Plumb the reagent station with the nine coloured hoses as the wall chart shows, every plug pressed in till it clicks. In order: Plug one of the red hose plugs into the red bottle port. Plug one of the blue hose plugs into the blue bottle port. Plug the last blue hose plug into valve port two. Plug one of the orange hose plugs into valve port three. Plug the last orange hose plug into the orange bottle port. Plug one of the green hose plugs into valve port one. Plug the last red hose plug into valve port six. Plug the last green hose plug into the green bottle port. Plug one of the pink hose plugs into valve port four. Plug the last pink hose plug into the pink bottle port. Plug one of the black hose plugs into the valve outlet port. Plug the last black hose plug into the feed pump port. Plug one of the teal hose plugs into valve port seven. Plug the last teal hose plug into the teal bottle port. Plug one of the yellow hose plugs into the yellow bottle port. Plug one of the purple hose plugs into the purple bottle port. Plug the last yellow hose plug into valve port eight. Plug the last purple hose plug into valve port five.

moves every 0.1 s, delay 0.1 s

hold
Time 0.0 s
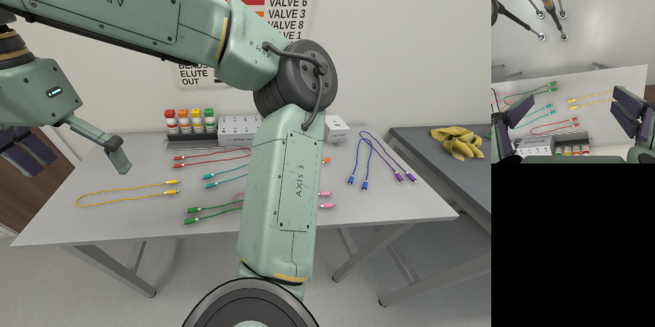C544 R438550303500600500400500508120e518526321 E504544

E502493
E506478
E509465
E509466
hold
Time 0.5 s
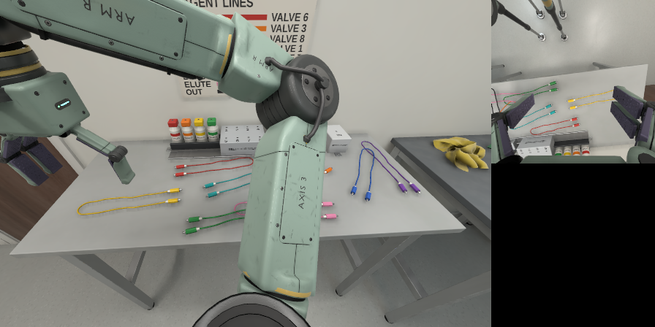C540 R439551303500600500400500510120e520527320 E505540

hold
hold
hold
hold
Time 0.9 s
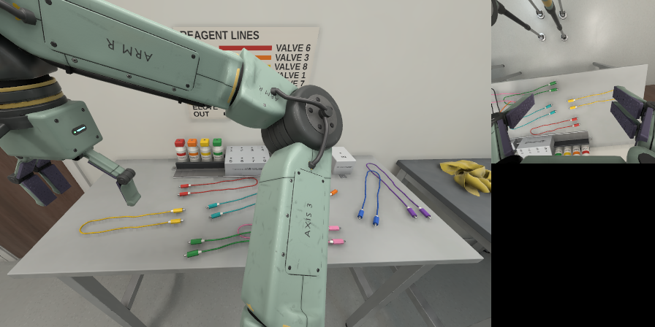C536 R441552304500600500401500512120e522529319 E506536

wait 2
R500497500
R500490500e500491500
R500482500e500482500
R500478500e500477500
R500482500e501480501
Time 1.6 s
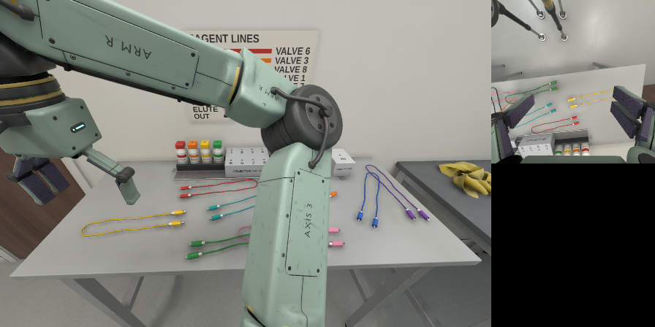C536 R441552304500600500401500512120e521529318 E506536

R500488500e501487501
hold
hold
hold
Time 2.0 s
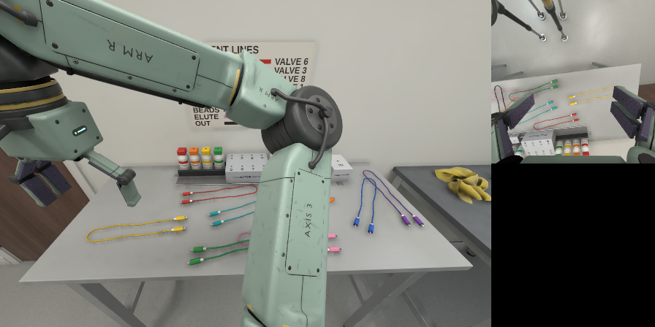C536 R441553304500600500401500512120e522529319 E506536

hold
hold
hold
R498502499499500501500
R496503497498499502500e501502501
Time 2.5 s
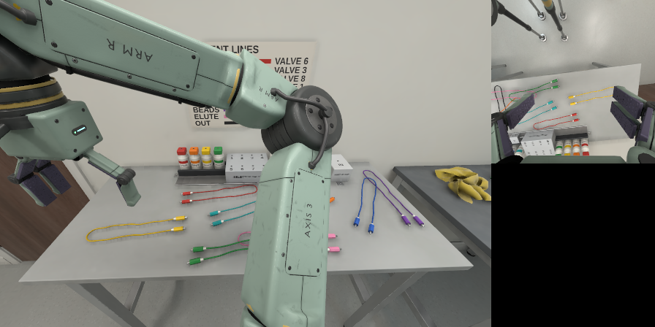C536 R441552304500600500401500512120e522529319 E506536

R493505496496498503500e502503501
R491506495494498504500e503503502
R489508493493498506500e504505503
R487509491492497507500e505507504
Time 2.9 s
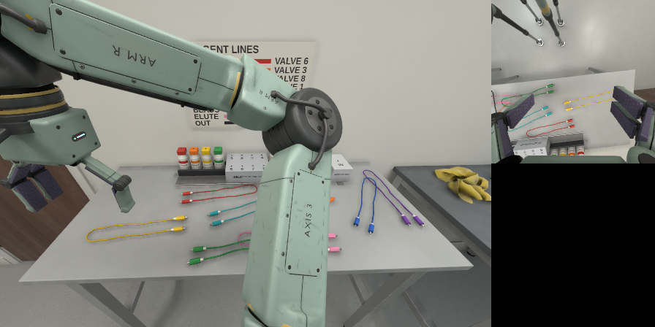C536 R438555302495600494401496509120e522530319 E506536

R486509490491497508500e505509504
R483509488489497510500e506510504
R481508486488497511500e507511505
R479507485487497513500e508512505
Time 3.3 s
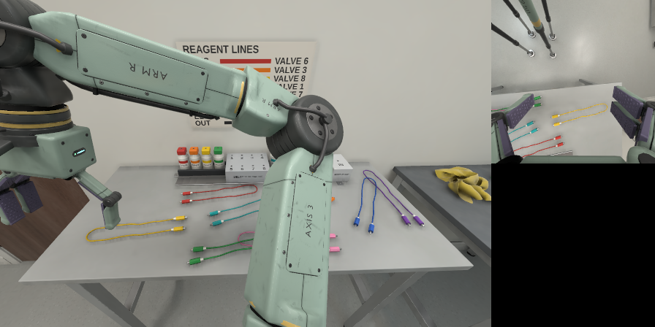C536 R431558297483597480401484506120e524533321 E506536

R477505485486498514500e508513506
R475503484484499516500e509515506
R474500485483500517500e510516506
R474497486483501518500e511517505
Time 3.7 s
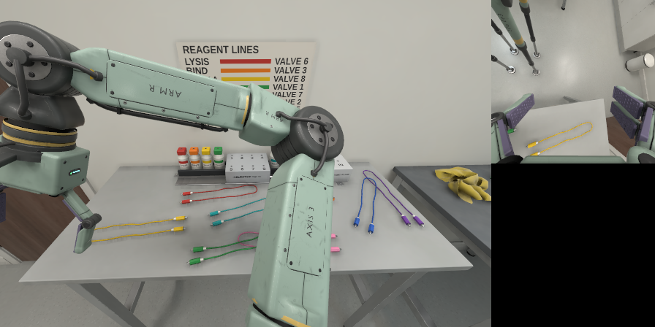C536 R421560291466585461406466509120e527538323 E506536

R473493488482503519500e511518505
R472489492482505520500e511520506
R472486496481507521500e512521505
R473484502481509521500e512523505
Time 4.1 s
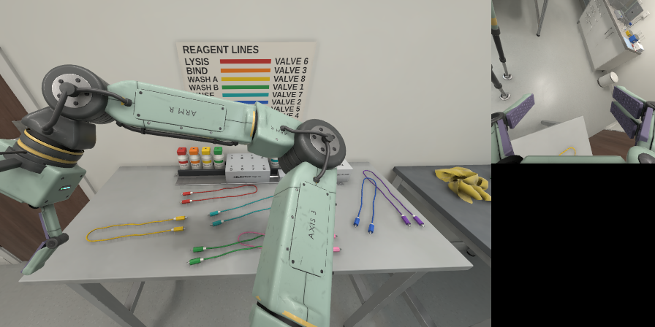C536 R410557287443562445419446523120e531545325 E506536

R474482509481511521500e512523504
R475480516481514521500e514523503
R476481525481517521500e513525503
R480483533481520519500e513525502
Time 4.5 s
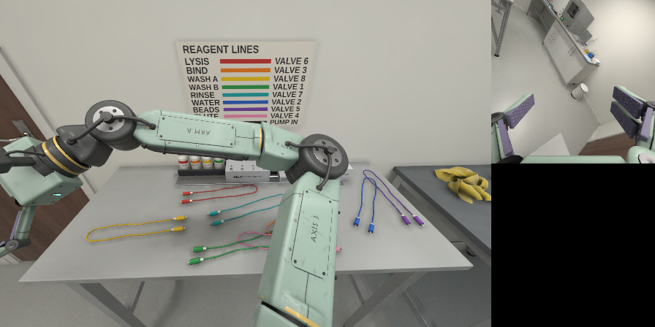C536 R399550291421526445443435551120e535553327 E506536

R484487541481522517500e513525501
R488493549481525515500e513526500
R492501556482527513500e512528500
R498510560483528509500
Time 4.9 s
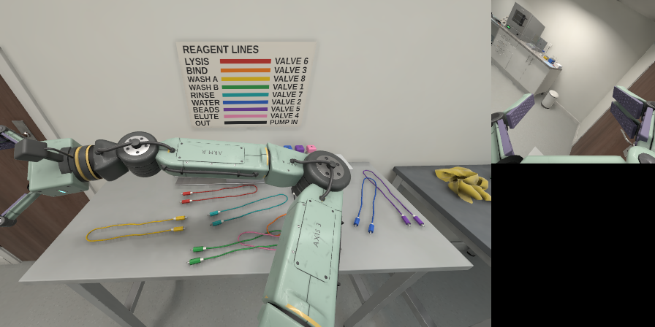C536 R393545309404494471480443580120e540563327 E506536

R504520563483530506500
R511530565483531503500e511529497
R517541564483532499500e511528497
R523551559483532495500e510525496
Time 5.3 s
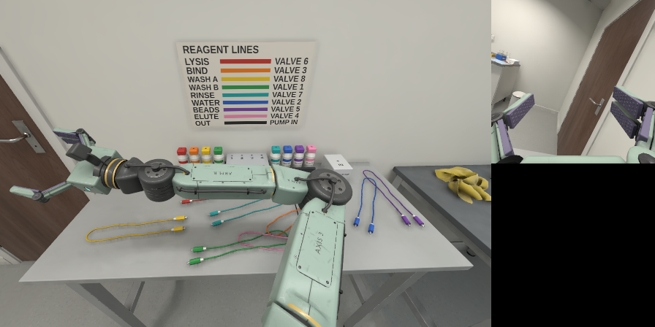C536 R396555335402485515520463591120e545575326 E506536

R529560552484531491500e509525494
R535569545484530487500e510526494
R541574536483528484500e508524493
R544574529481527483500e505520495
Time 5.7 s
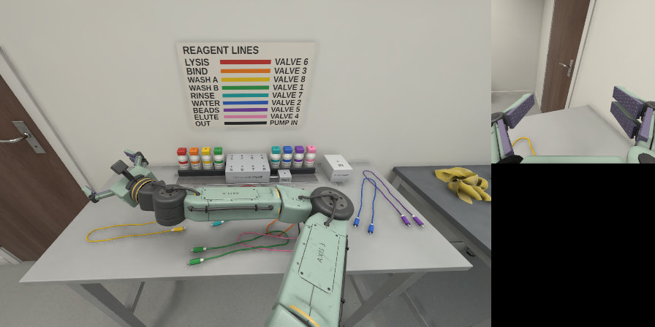C536 R409580355417505556554478582120e549587324 E506536

R545561534474528487500e499505499
R538534540468529496500e491485507
R528506541467529504500e485471512
R523492535467530509500e482464513
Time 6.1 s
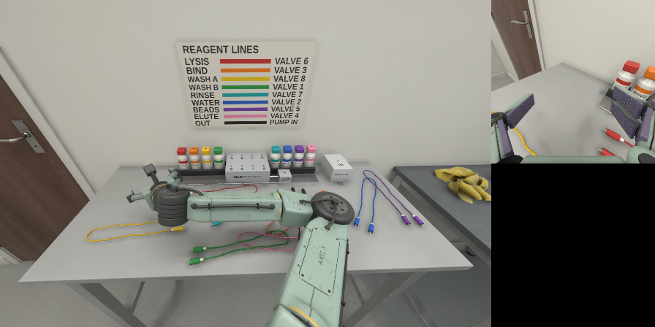C536 R426600369445539574580499560120e550589323 E506536

R519483525469529511500e482462511
R516481513472527511500e483466508
R514480507472527511500e483470507
R514490501470528511500e485475505
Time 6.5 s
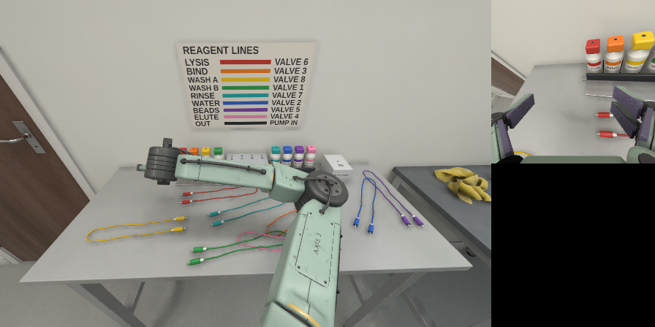C536 R434594378466563569593531517120e544577327 E506536

R516502499470530511500e487483504
R517513498471532510500e489492504
R515516496473530508500e490497504
R514515494475529506500e492496503
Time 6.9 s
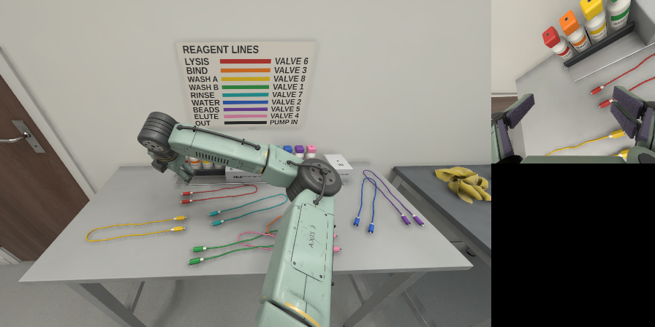C536 R441595378480584550582542462120e538570329 E506536

R513511492477528505500e491496503
R511508491479526503500e491497503
R509505491481524502500e491497503
R508504491483521501500e494498502
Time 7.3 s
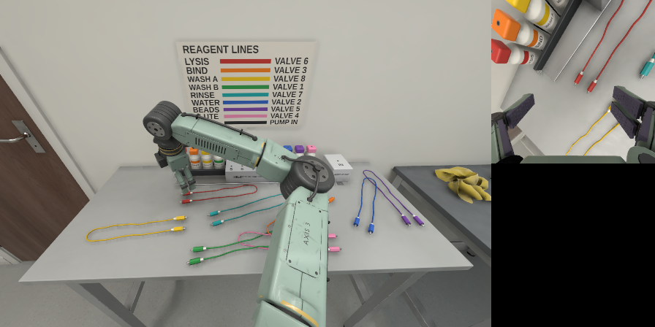C536 R446600374488596527557529423120e535568330 E506536

R507502491485519501500e494498502
R506501491487516500500e496498501
R505499492489514499500
R504499493490512499500
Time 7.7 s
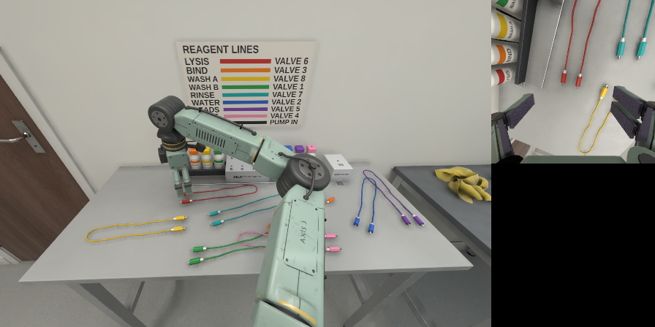C536 R448600370492599510534512407120e533567331 E506536

R503499495492510500500
R502499496494508500500
R501499497496505499500
R501499498498503499500
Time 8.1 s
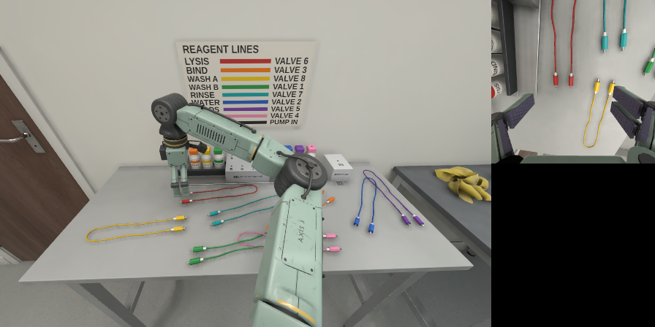C536 R449600368493600500520502402120e531567332 E506536

R501500499499501500500
hold
hold
hold
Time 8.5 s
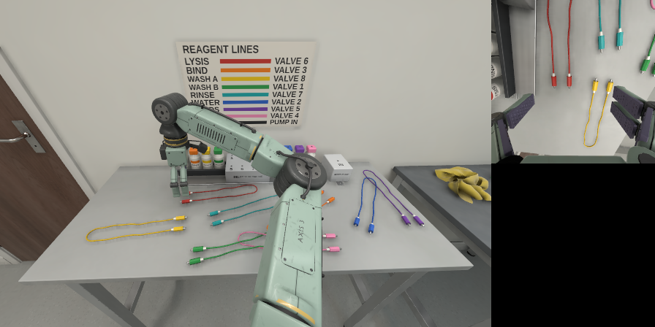C536 R450600368493600499519500402120e531567332 E506536

R499500501500500500460e500493499
R500500502500500500460e501489498
R501501504500500500460e501489498
R501504507500500500460e499492499
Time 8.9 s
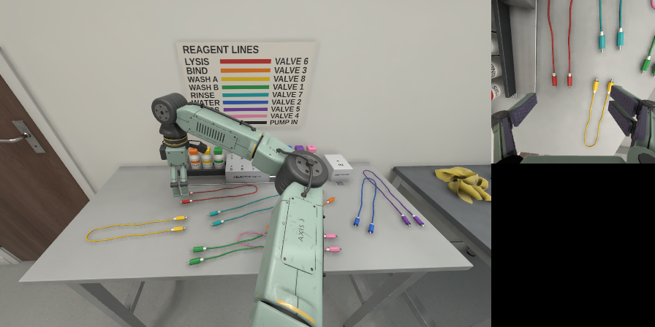C536 R450600368493600499519500402111e531565331 E506536

R501508507500500500460
R500510505500500500460
R500507503500500500460
R500504502500500500465
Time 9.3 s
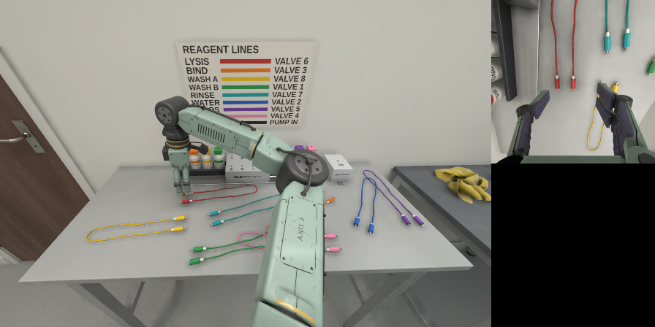C536 R450603371493600498519500402075e531564331 E506536

hold
hold
hold
hold
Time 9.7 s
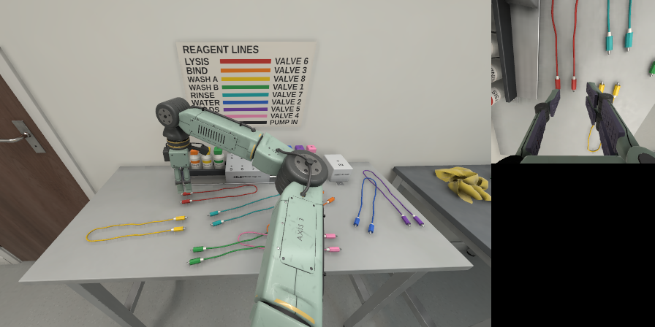C536 R450604371493600498519500402045e531565331 E506536

R500503500500500500478
R500507499
R501518499500501500500
R502527500
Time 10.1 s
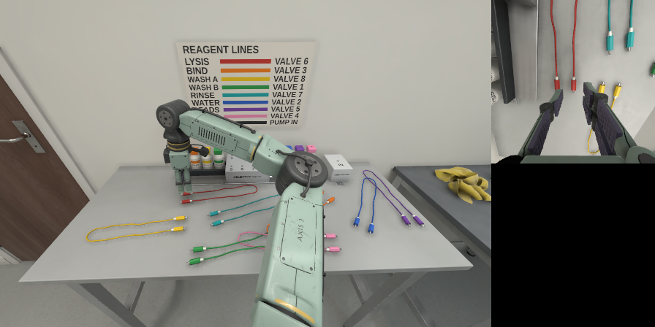C536 R450606371493600499519500402031e532566331 E506536

R502532500500501500500e506515500
R502530500e506511499
R501525499
R500518499
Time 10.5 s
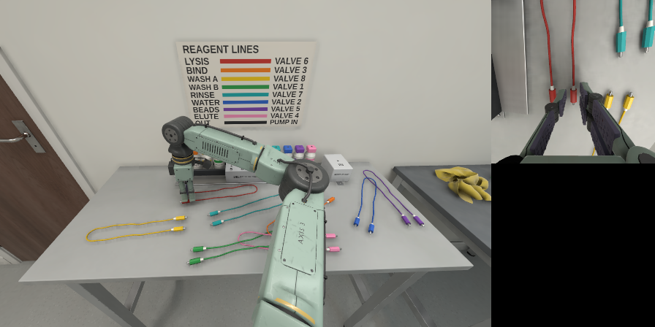C536 R451618371493600499518500402023e534571331 E506536

R500511500
R500506500
hold
hold
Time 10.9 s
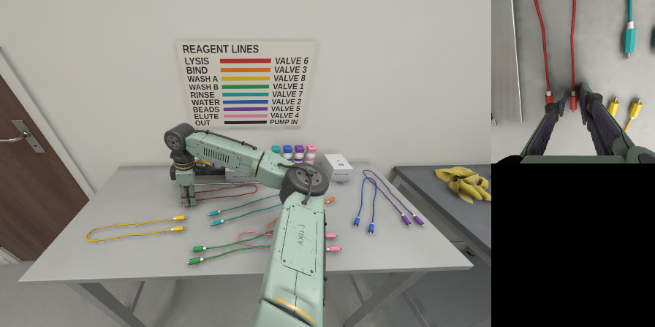C536 R451622371493600499518500402023e535574331 E506536

R500500500500500500477
hold
hold
hold
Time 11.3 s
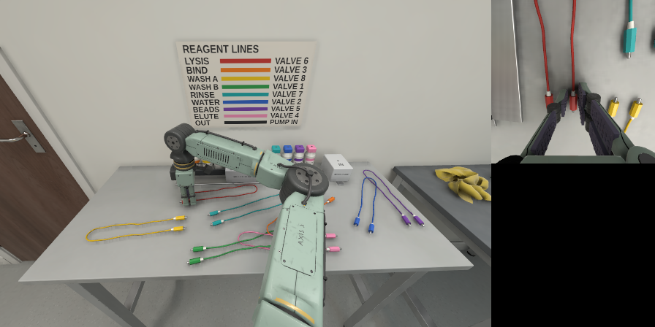C536 R451622371493600499518500402015e534574331 E506536

hold
hold
R500499500
R500498500
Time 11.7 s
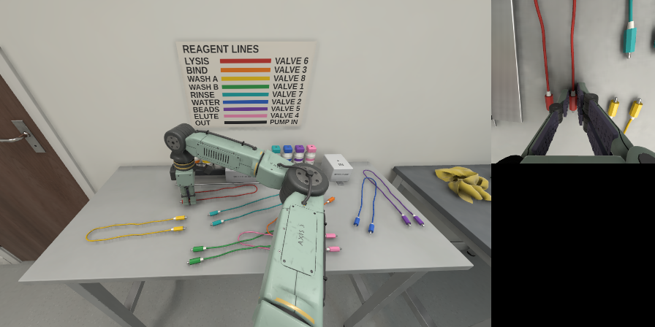C536 R451622371493600499518500402013e535574331 E506536

R500495500
R500487500
R500479500
R500475500
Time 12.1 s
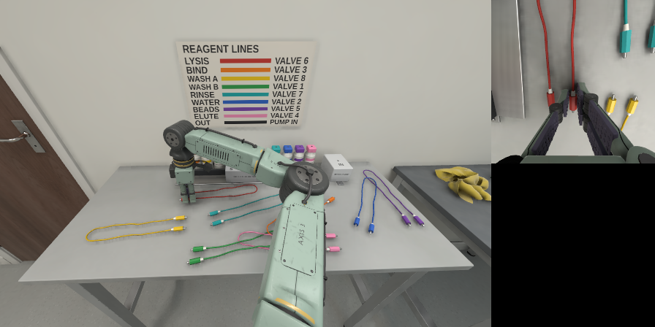C536 R451618371493600499518500402013e534573331 E506536

R500475500
R500483500e499489499
R499491500
R500497500
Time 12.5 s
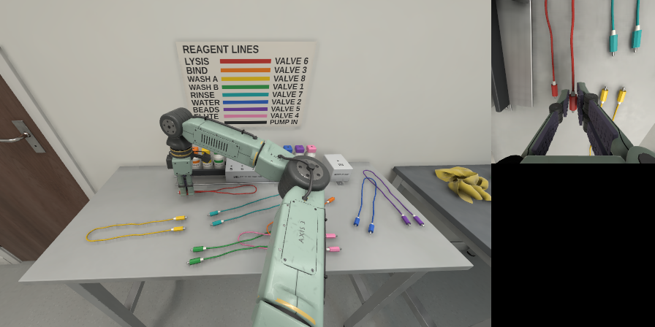C536 R451610371493600499518500402013e533569331 E506536

hold
hold
R500498500501500500500
R500496500502499500500
R500488500505496500500
